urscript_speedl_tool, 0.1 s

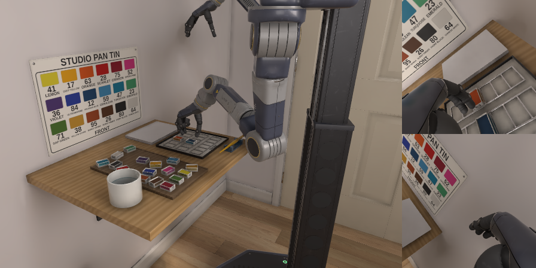R -1 86 1371, 0 100 0, -98 0 18, 96, tips 15 -12 123, 21 106 124, 4 106 125, -13 107 122, -28 104 102. L -44 439 1106, -1 100 1, 87 2 -49, 44, tips 15 -17 124, 24 -76 125, 7 -76 125, -10 -42 58, -22 -40 53. Base. Camera 495, 0 37 93, 100 0 0

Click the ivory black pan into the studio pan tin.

speedl(in_tool([0.000, 0.000, 0.000, 0.00, 0.00, 0.00]), a=5) # right
rq_move(0) # right
set_thumb([0.000, 0.000, 0.000]) # right
set_index([0.000, 0.000, 0.000]) # right
set_middle([0.000, 0.000, 0.000]) # right
set_ring([0.000, 0.000, 0.000]) # right
set_little([0.000, 0.000, 0.000]) # right
speedl(in_tool([-0.101, -0.045, -0.023, 0.00, -0.01, -0.47]), a=5) # left
rq_move(138) # left
set_thumb([0.000, 0.000, 0.000]) # left
set_index([0.000, 0.000, 0.000]) # left
set_middle([0.000, 0.000, 0.000]) # left
set_ring([0.000, -0.017, 0.029]) # left
set_little([0.002, 0.010, 0.004]) # left
set_base([0.000, 0.000, 0.00])
